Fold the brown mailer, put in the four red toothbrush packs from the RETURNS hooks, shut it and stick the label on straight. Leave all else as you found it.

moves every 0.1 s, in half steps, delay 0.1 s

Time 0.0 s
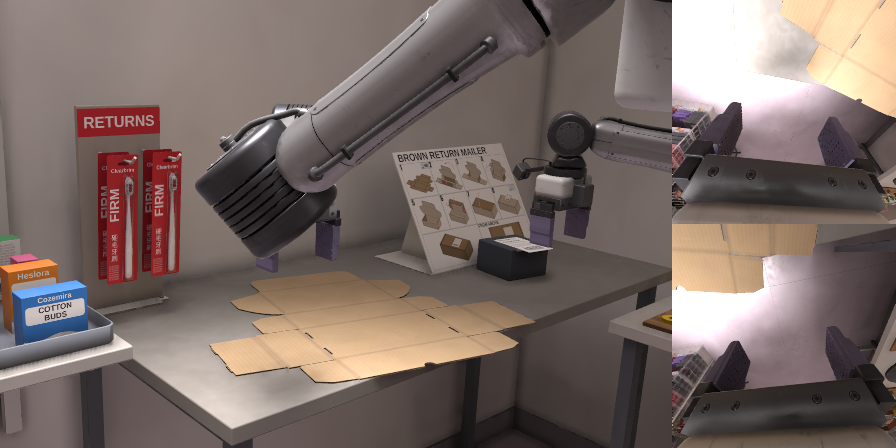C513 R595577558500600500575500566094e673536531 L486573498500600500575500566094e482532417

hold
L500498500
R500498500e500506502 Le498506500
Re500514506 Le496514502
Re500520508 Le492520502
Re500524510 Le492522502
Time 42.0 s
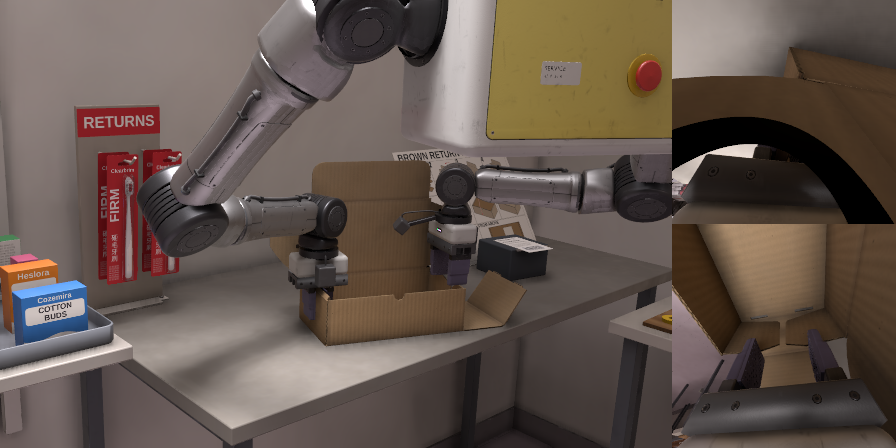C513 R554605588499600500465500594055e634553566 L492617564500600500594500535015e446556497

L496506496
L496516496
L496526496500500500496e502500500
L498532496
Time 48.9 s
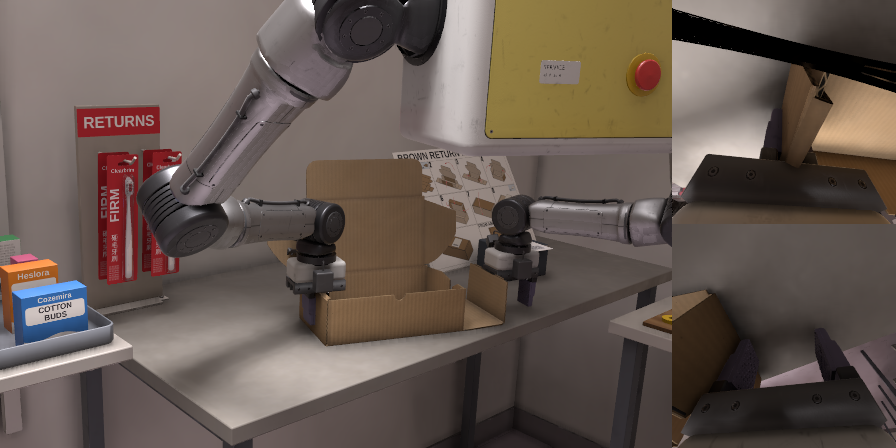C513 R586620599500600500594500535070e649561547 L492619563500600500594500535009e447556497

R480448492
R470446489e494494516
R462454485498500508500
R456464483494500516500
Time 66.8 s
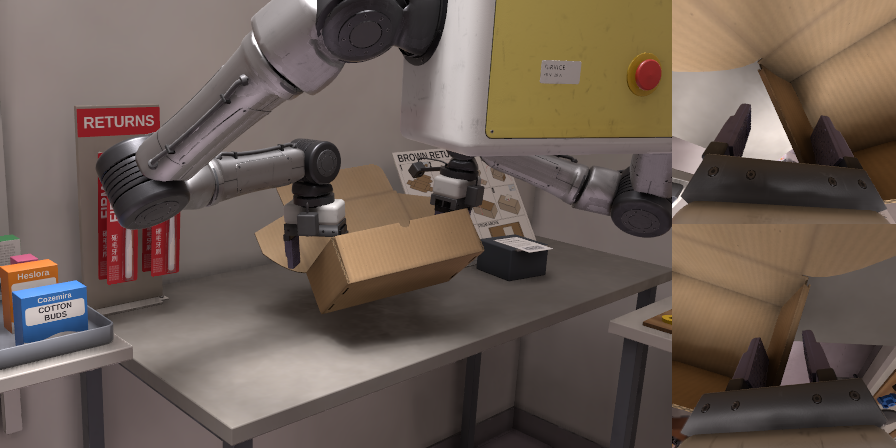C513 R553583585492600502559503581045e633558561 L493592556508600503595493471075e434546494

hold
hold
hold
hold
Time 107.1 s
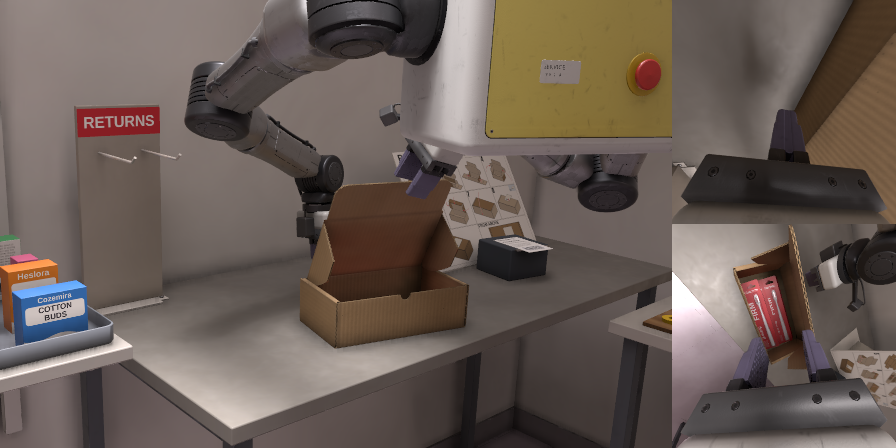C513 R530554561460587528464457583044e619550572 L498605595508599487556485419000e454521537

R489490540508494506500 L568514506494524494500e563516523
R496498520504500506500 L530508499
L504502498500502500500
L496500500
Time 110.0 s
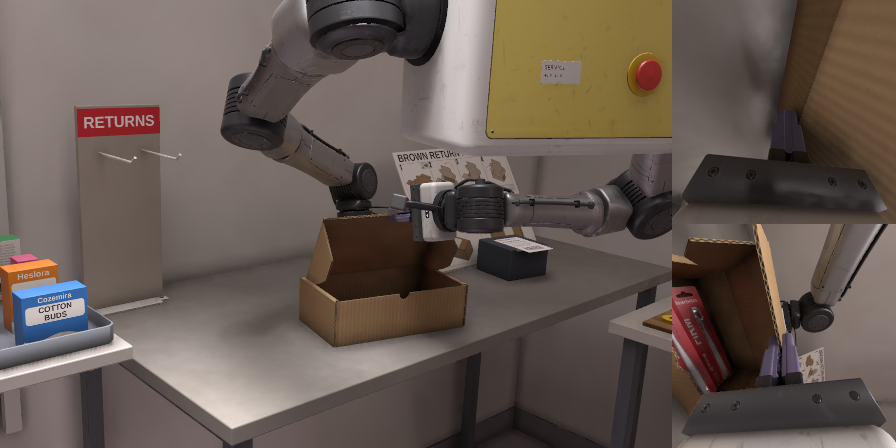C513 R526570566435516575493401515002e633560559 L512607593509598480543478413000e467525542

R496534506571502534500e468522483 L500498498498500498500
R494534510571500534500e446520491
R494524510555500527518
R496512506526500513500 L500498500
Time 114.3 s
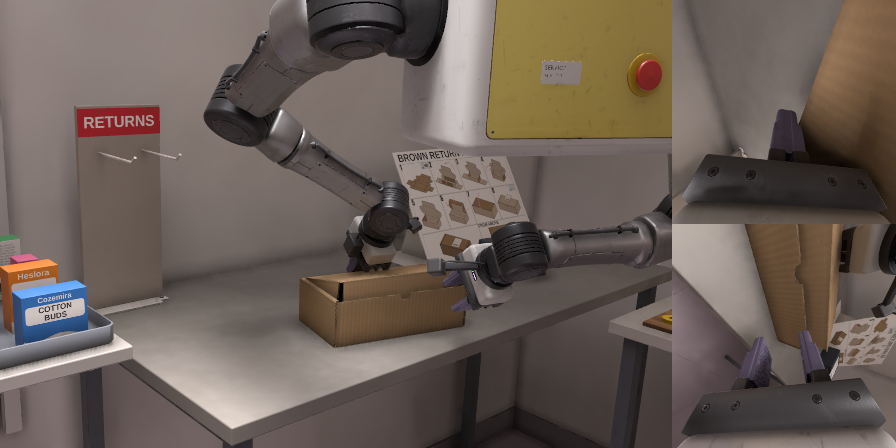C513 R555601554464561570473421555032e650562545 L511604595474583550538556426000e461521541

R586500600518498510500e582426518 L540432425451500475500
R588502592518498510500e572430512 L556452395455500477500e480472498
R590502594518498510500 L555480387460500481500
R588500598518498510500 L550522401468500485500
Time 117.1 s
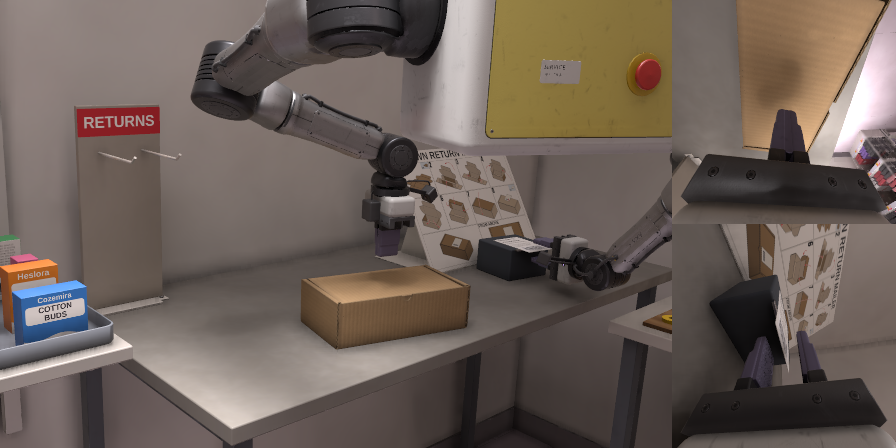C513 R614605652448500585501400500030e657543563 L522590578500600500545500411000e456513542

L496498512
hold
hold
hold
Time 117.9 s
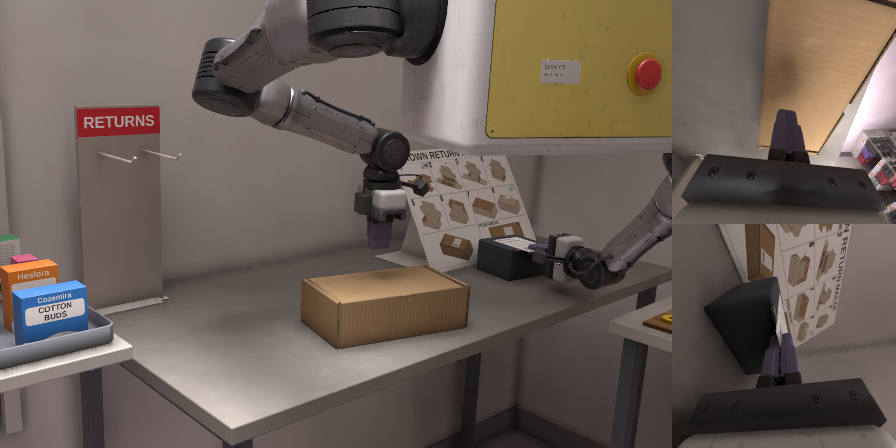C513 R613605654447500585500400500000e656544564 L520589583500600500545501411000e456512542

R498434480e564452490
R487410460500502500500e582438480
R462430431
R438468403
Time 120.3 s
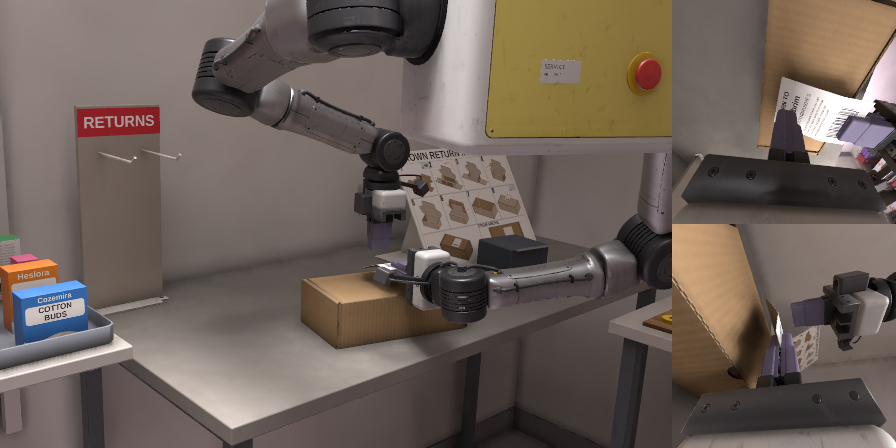C513 R529592565454503589499400503000e629573536 L520589583500600500545501411000e456512542

hold
hold
hold
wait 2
R500500502
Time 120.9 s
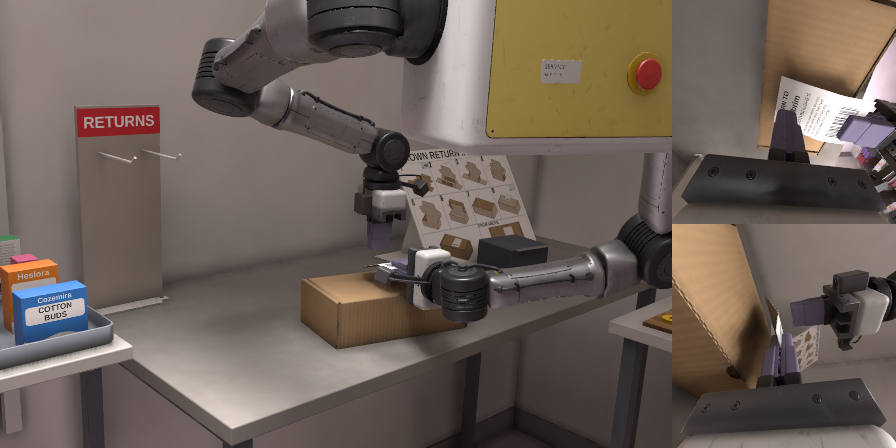C513 R529592565454503589499400503000e629573536 L520589583500600500545501411000e456512542

hold
hold
hold
R494514504 L498514500
R490528508500502498500 L498528502500502500500
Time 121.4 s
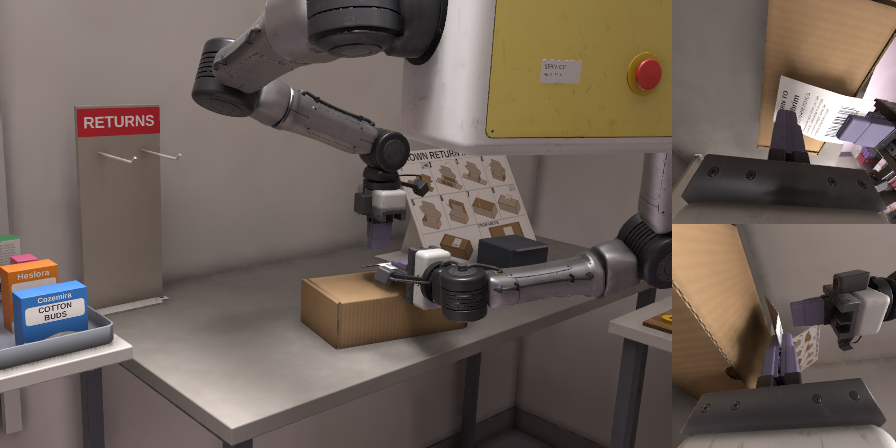C513 R529592566454503589499400503000e629573536 L520589583500600501545501411000e456512542

R492532506 L498538502
R496528502 L500542502e512520500
R500520500 L502544500e514520500
R500512500 L500540500
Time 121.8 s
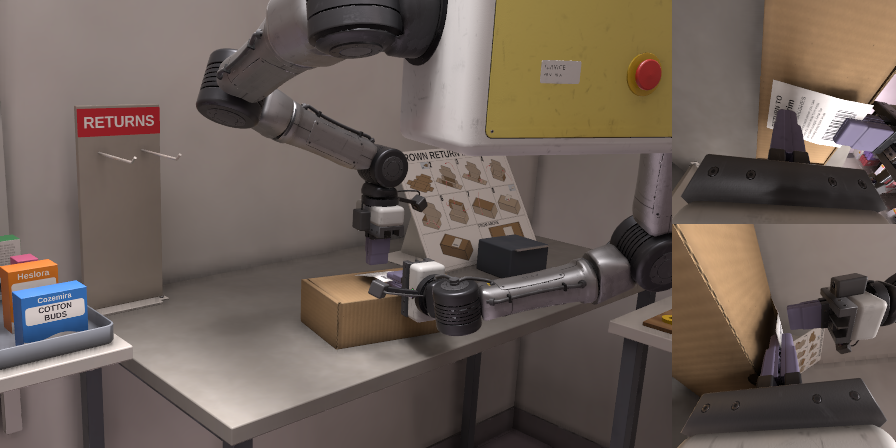C513 R527599567455503589499400503000e626574535 L520598583500600500545500410000e458517542

R500506500 L498532500
R500502500498500500511 L500524500
L500512500
R500498500500500500500
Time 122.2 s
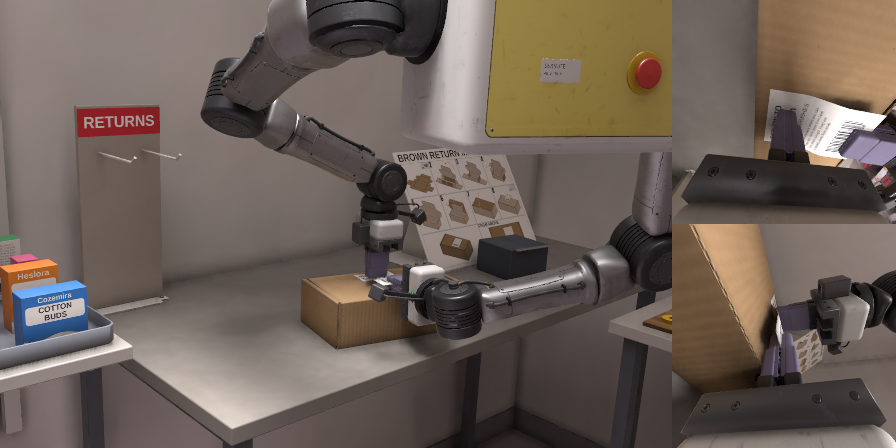C513 R527600567455504589499400503000e626574535 L520603583500600500544500410000e460520541

R500496498
R502498496
R506498488
R511498478 L502508498500500500528
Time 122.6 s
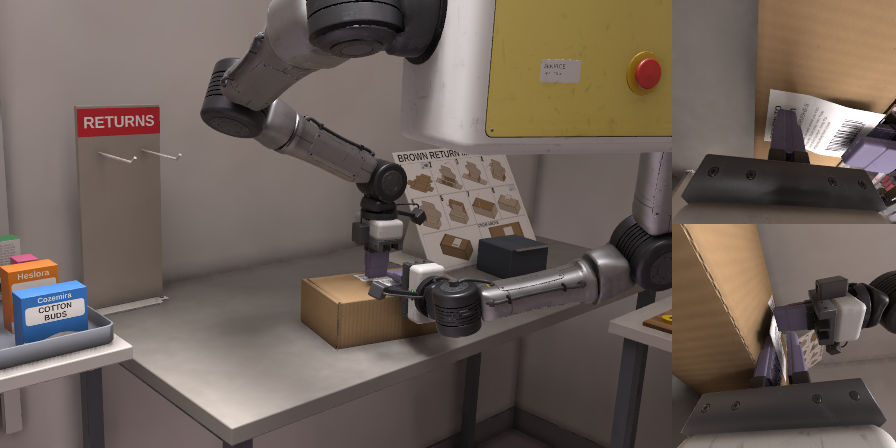C513 R527599567455504589499400503011e626574535 L520603583500600501544501410000e460520541

R521498461 L502498498
R529496447500500500519e524504481 L504486492
R531488439 L513474476
R529482441500500500539 L521472459
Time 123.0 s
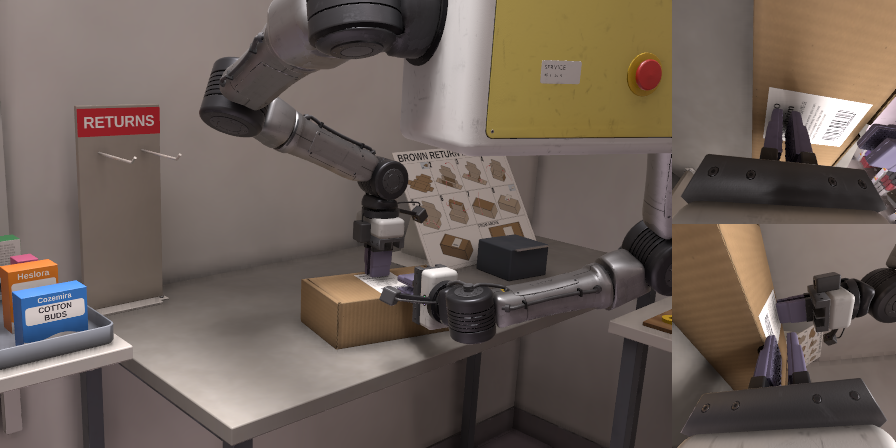C513 R532598558455504589499400503011e630575532 L520602582500600501545501410013e459520541

R527478447 L525486449
R523476457 L525504447e500504498
R511484478 L517520464e506508500
R502494494 L508528484e510516498
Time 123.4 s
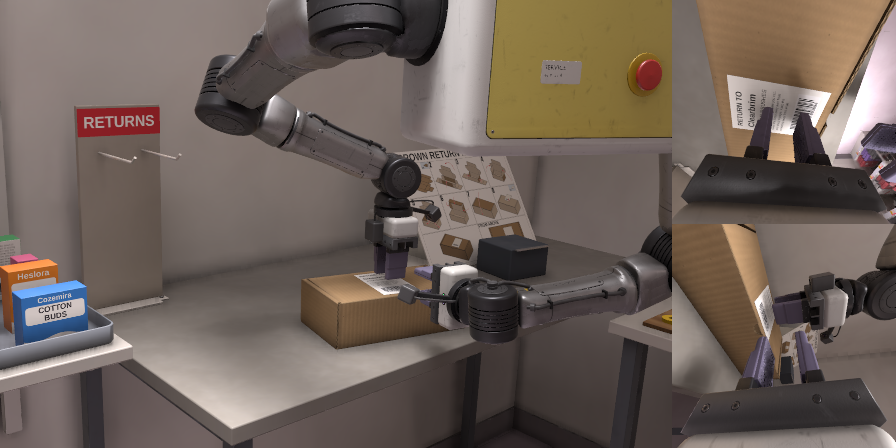C513 R537594548455504589498400504029e636575526 L525599572500600501544501410028e458519541

L502528496
R500500500 L502522498
hold
L502514498
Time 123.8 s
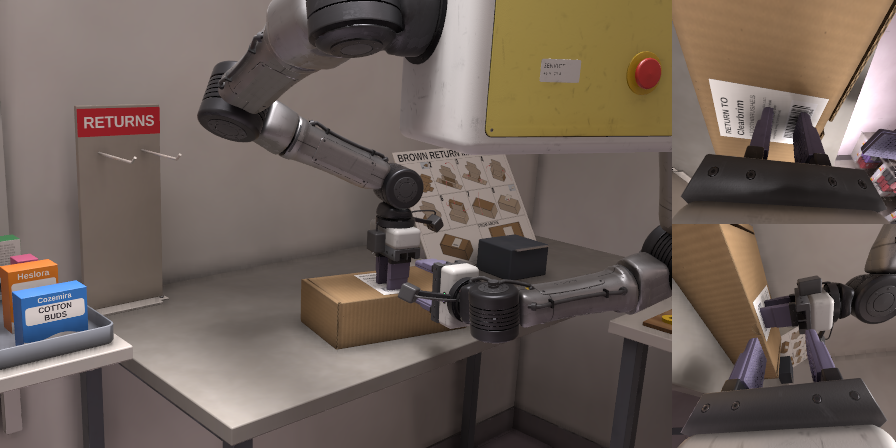C513 R537593547455504589499400503050e636575526 L526604570499600501545501410028e459521540

hold
hold
R508494500500500500510 L502488498498500500522
R514486500 L500460496498500500532
R518480500 L490430488
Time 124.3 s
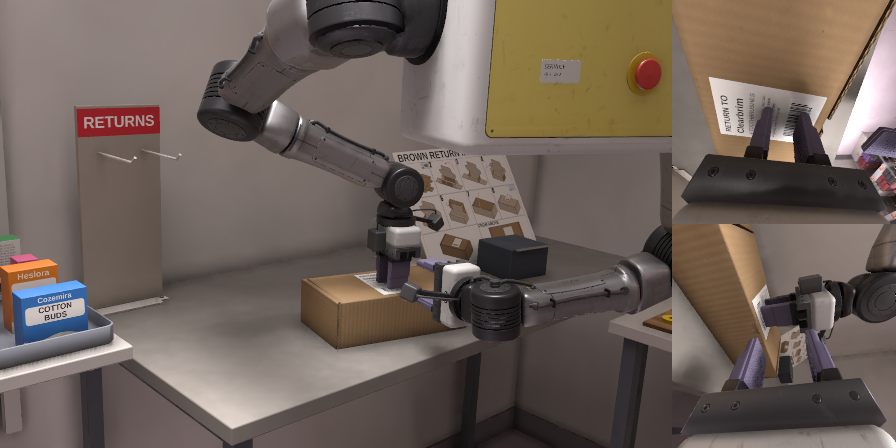C513 R538592547455504589499400503050e636575526 L526602570499600501545501410028e459521540

R516476502 L473418477
R516474502 L461422463e444446483
R520476500 L459432455e445450479
R518480500 L463446459
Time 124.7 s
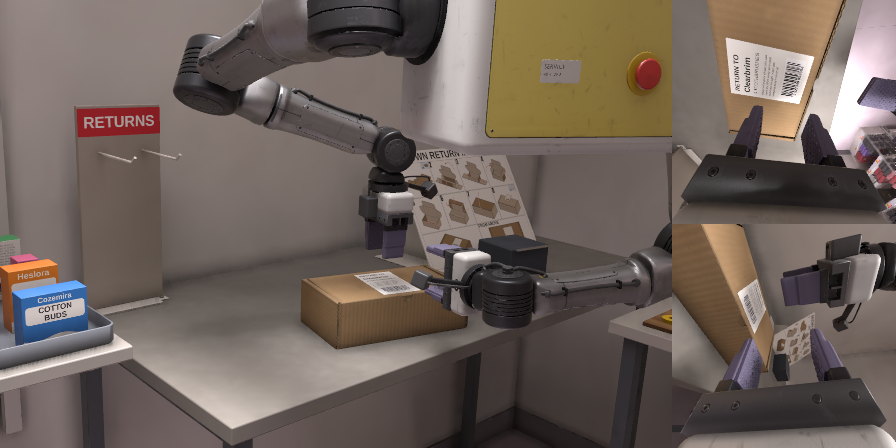C513 R542587547455504589498400503060e641573527 L520585564499600501544501410054e450511538

R512486500 L473462467
R506492500 L486480482
L494494494
hold
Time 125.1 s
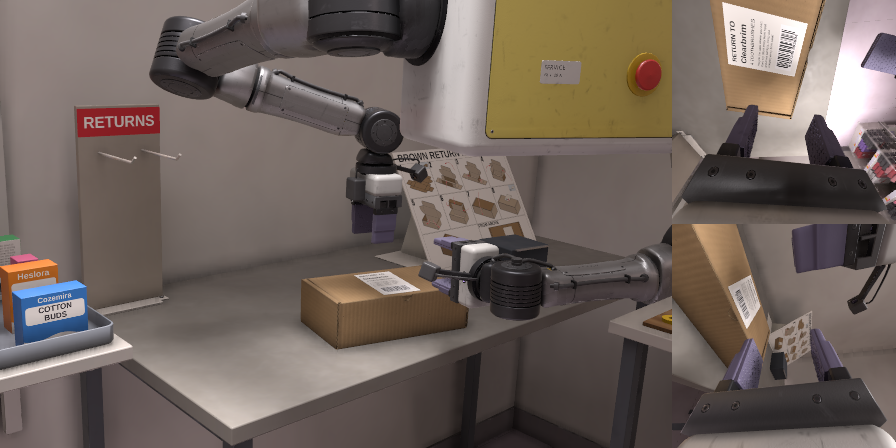C513 R544585547455504589499400504060e644572527 L516578558499600501545501410060e442505534

L500500500
hold
hold
hold
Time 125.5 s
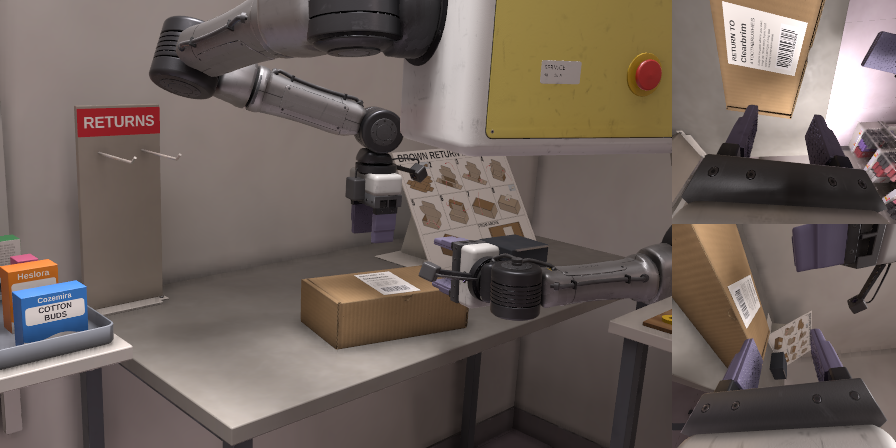C513 R545585547455504589499400503060e644572527 L515578558499600501544501410060e442505534

hold
hold
hold
hold
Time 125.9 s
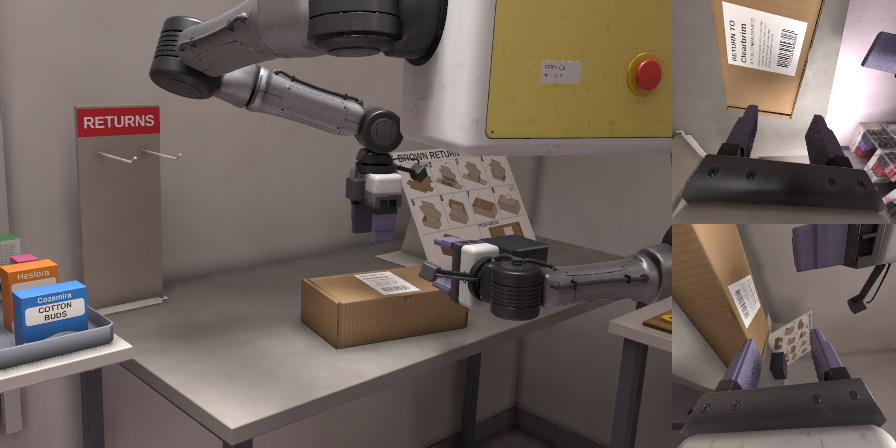C513 R545585547455504589499400503060e644572527 L515578558499600501544501410060e442505534

done
